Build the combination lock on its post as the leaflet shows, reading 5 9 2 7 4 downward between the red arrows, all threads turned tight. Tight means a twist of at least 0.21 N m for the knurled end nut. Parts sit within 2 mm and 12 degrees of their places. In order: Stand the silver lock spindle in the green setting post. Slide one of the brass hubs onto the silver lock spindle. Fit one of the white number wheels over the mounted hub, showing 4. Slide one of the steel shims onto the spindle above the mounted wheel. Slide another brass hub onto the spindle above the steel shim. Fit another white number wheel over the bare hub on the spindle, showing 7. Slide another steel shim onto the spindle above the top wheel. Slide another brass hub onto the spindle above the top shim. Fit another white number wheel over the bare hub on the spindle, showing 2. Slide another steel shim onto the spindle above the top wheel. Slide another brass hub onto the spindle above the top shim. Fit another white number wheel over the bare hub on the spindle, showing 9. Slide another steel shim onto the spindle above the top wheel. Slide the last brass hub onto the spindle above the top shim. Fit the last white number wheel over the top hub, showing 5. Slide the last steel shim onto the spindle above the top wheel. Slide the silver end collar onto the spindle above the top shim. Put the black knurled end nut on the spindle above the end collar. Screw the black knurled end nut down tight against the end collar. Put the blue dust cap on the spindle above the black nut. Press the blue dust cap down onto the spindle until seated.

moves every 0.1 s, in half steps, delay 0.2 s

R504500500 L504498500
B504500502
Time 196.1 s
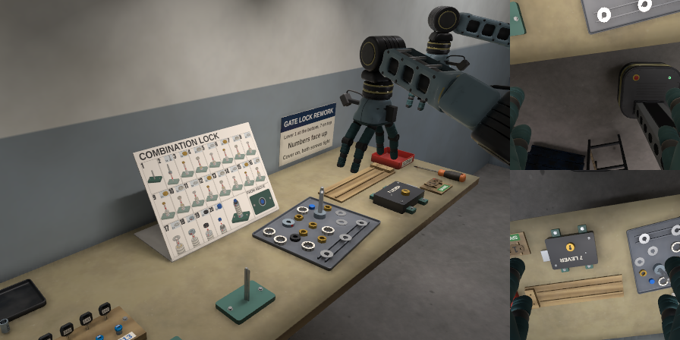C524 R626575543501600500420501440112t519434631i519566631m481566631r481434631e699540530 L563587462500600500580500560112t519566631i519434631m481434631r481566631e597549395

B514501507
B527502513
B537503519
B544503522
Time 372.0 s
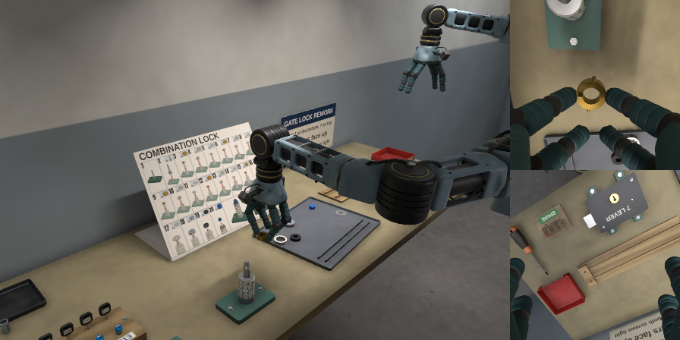C524 R639575591501600500404501471112t519434631i519566631m481566631r481434631e712535574 L507634459500600501424499565021t519515631i519478631m481488630r481511630e568583412

L476500439498486502500t500494498i500511497m500504499r500496499
L488500467t500496499i500509498m500499501r500501501
Lt500497499i500507498m500497501r500503501
Lt500498499i500505499m500496501r500504501
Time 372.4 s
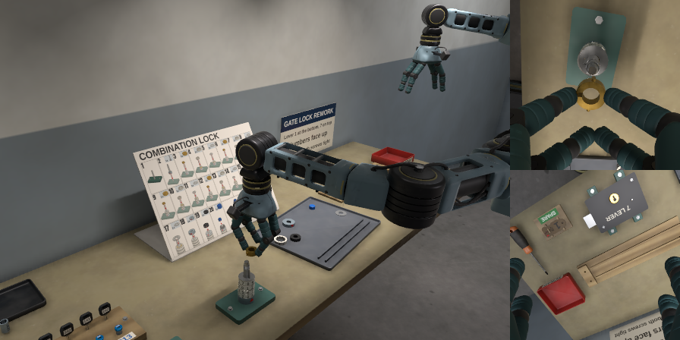C524 R639575591501600500404501471112t519434631i519566631m481566631r481434631e712535574 L502634447500600501419500558020t519515630i519478631m481492628r481507628e569583409

L502498498i500504499m500496501r500504501
Lt500498500i500503499m500496501r500504501
Lt500496499i500506498m500501500r500499500
Lt500494498i500510497m500504498r500496498
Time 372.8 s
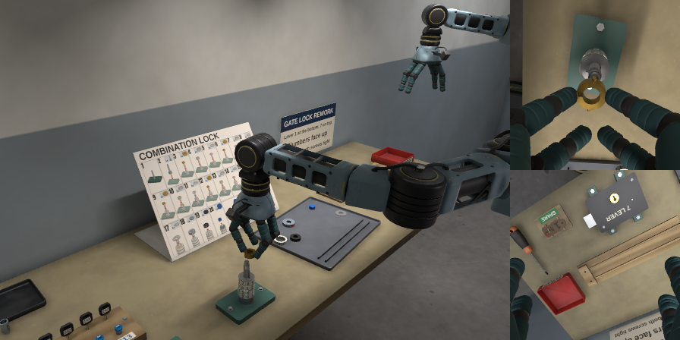C524 R639575591501600500404501471112t519434631i519566631m481566631r481434631e712535574 L502634446500600500418500558021t519516631i519478631m481488629r481511629e569583409

hold
L504498502i500509498m500503499r500497499
L504498504t500495499i500508498m500501500r500499500
Lm500500501r500500501
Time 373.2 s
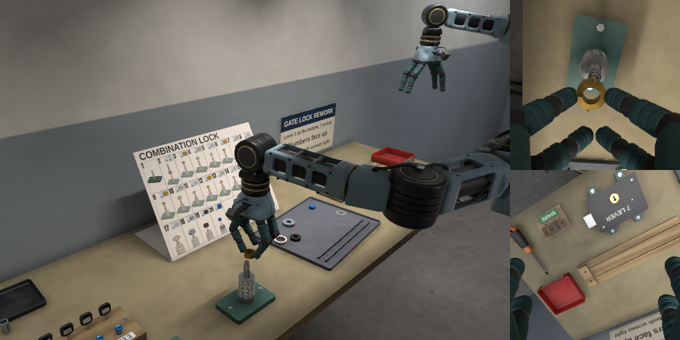C524 R639575591501600500404501471112t519434631i519566631m481566631r481434631e712535574 L502634446500600500418500558020t519515630i519478631m481492628r481508628e569583409

Lt500496499i500507498m500499501r500501501
Lt500497499i500506499m500497501r500503501
L504496500i500504499m500497501r500503501
Lt500498499m500496501r500504501
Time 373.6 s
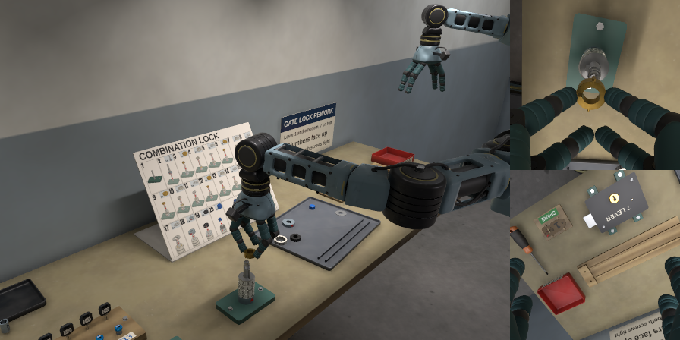C524 R639575591501600500404501471112t519434631i519566631m481566631r481434631e712535574 L502634447500600500418500558021t519515631i519478631m481491629r481508629e569583409

Li500503499
L500502496t500499500m500497501r500503501
L493508492498498502500t500498499i500504499m500499500r500501500
L489514491t500496498i500507498m500503499r500497499
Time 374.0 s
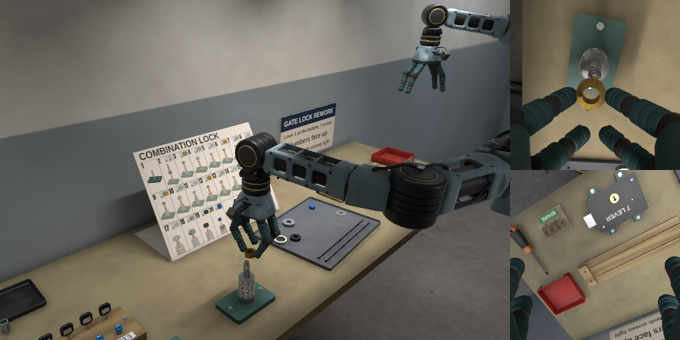C524 R639575591501600500404501471112t519434631i519566631m481566631r481434631e712535574 L502634447500600500418499558022t519515631i519478631m481487630r481512630e569583409

L493516492t500495498
L498520496t500494498i500510497m500505498r500495498
L502524498t500493498i500512497m500506498r500494498
L502530498
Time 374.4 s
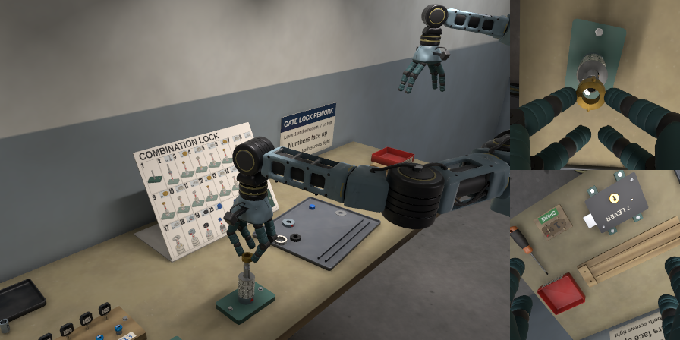C524 R639575591501600500404501471112t519434631i519566631m481566631r481434631e712535574 L500637446499600499418499557021t519515630i519478631m481490629r481509629e569584410

L502538500t500494498i500510497m500502499r500498499
L502542500t500496499i500508498m500499501r500501501
L502540500t500497499i500506498m500497501r500503501
L504532500i500505499m500496502r500504502
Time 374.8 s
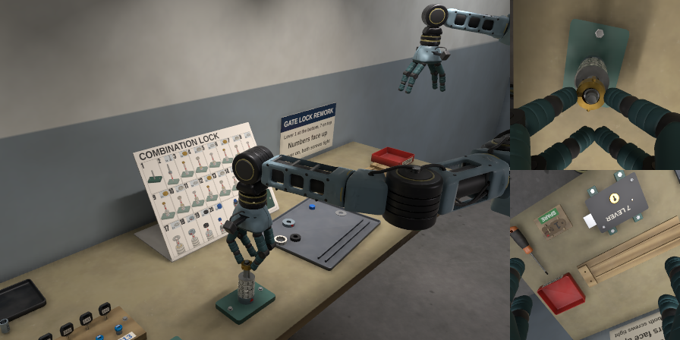C524 R639575591501600500404501471112t519434631i519566631m481566631r481434631e712535574 L500643446499600499418499557020t519515630i519478631m481492628r481507628e569585410

Lt500498499i500504499m500496501r500504501
Li500503499m500496501r500504501
Lt500498500
Lt500496500i500506499m500501500r500499500
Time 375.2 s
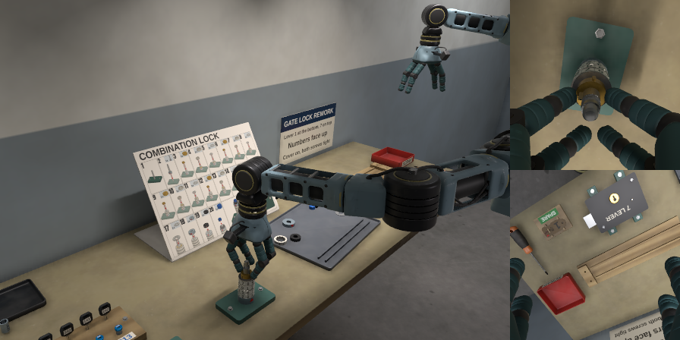C524 R639575591501600500404501471112t519434631i519566631m481566631r481434631e712535574 L500647446499600499418499557021t519515630i519478631m481488630r481512630e569585410

Lt500494498i500510497m500506498r500494498
hold
Lt500497499i500505499m500501500r500499500
L502498500498498500500t500501500i500499500m500496501r500504501
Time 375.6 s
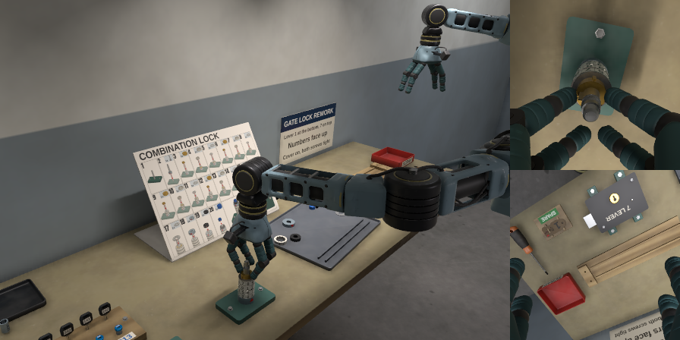C524 R639575591501600500404501471112t519434631i519566631m481566631r481434631e712535574 L500647446499600499418499557020t519515631i519478631m481492629r481508628e569585410

Lt500503500i500497500m500493501r500507501
L502498500500500500500t500505500i500495500m500492501r500508501
L502484500t500509500i500492500m500489501r500512501
L504456500i500496500m500490501r500510501
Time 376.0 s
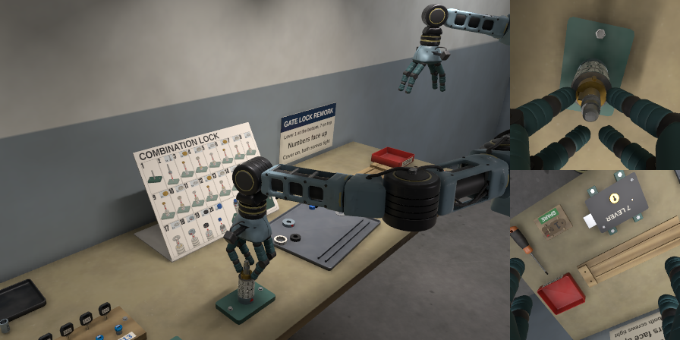C524 R639575591501600500404501471112t519434631i519566631m481566631r481434631e712535574 L500647446499600499418500557028t519519631i519475631m481485630r481515630e568585410

L507428512500492500500i500501500m500492501r500508501
L512406533500478496500
Re496500500 L523416569504452494500i500503500e482482533
L533448608507424490500r500502500
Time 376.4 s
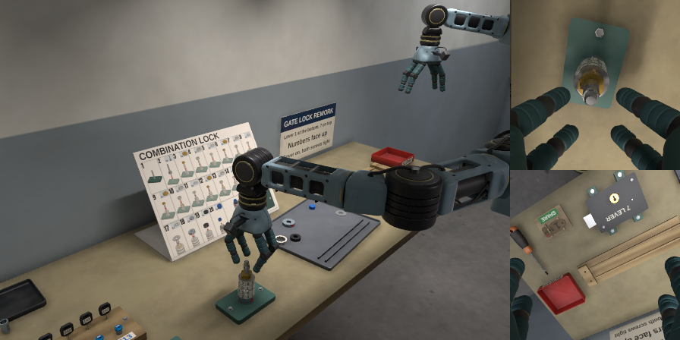C524 R639575591501600500404501471112t519434631i519566631m481566631r481434631e712535574 L501638447499600499416500553036t519525631i519473631m481476631r481523631e568584411

L541490638509402487500m500499500
L546528651511390485500
L548552653515386487500
L550564651517384491500
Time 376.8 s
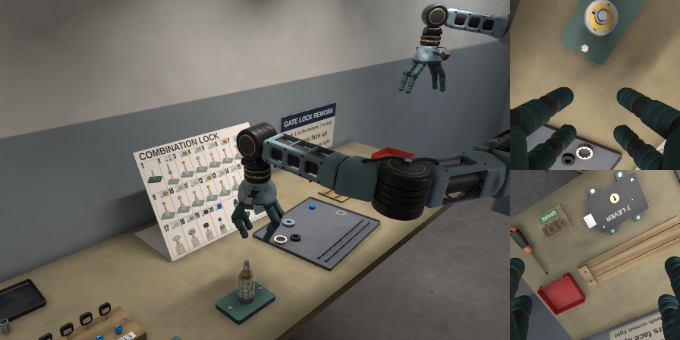C524 R639575591501600500404501471112t519434631i519566631m481566631r481434631e712535574 L506634466504600504401504510035t519525631i519475631m481475631r481525631e565583418

L550568651518384493500
L552570651520384497500
L549568643520394499500
L544564629518408501500e489520549
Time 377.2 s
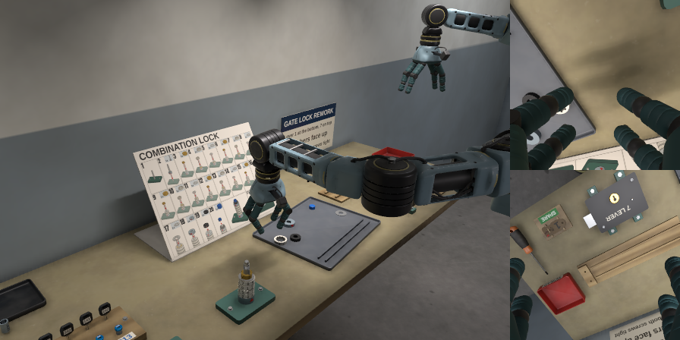C524 R639575591501600501404501471112t519434631i519566631m481566631r481434631e712535574 L513644491502599515414509449035t519525631i519475631m481475631r481525631e563586425

L537554604516432501500e491514545
L527540576512454501500
L519526547508474501500
hold
